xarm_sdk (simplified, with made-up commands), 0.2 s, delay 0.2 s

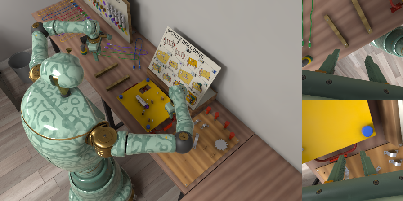R 486 -251 104, -1 0 -100, 97 -25 -1, 35. L 405 302 227, 0 0 -100, -78 -63 0, 60. Base. Camera -129 -698 1349, 39 40 -83, 72 -70 0
right.set_servo_cartesian([486.3, -250.7, 104.5, -179.6, -0.2, 75.3])
right.set_gripper_position(270)
left.set_servo_cartesian([405.2, 301.8, 226.5, 179.9, -0.3, -50.9])
left.set_gripper_position(466)
base.move(0.0, 0.0, 0.0)

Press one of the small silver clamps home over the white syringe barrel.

right.set_servo_cartesian([562.6, -319.1, 96.9, -180.0, 0.0, 69.2])
base.move(0.0, 0.2, 0.0)
